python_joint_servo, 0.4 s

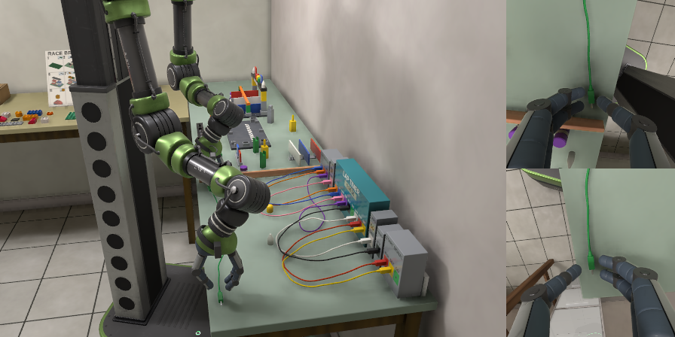R joints 36 7 82 -34 -110 -61, 356 -492 826, 0 0 -100, 94 33 0, 25, tips 0 -22 145, 12 20 147, -12 20 146. L joints -48 -18 106 38 -101 73, 194 -1 827, 0 0 -100, -92 -38 0, 17, tips 0 17 145, 12 -16 146, -12 -16 147. Torso joints 726. Base. Camera 597 -1260 1508, -18 88 -44, 98 19 -2
right.servo_j([0.625, 0.114, 1.423, -0.597, -1.917, -1.057])
right.gripper.move(0.025)
right.move_thumb(0.000, -0.022, 0.145)
right.move_index(0.012, 0.020, 0.147)
right.move_middle(-0.012, 0.020, 0.146)
left.servo_j([-0.830, -0.307, 1.847, 0.662, -1.768, 1.279])
left.gripper.move(0.017)
left.move_thumb(0.000, 0.017, 0.145)
left.move_index(0.012, -0.016, 0.146)
left.move_middle(-0.012, -0.016, 0.147)
torso.move(0.726)
base.move(0.000, 0.000, 0.000)

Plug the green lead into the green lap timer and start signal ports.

right.servo_j([0.620, 0.126, 1.337, -0.591, -1.846, -1.032])
right.move_thumb(0.000, -0.021, 0.145)
left.servo_j([-0.806, -0.331, 1.790, 0.685, -1.633, 1.322])
left.gripper.move(0.025)
left.move_thumb(0.000, 0.022, 0.145)
left.move_index(0.012, -0.021, 0.146)
left.move_middle(-0.012, -0.021, 0.147)
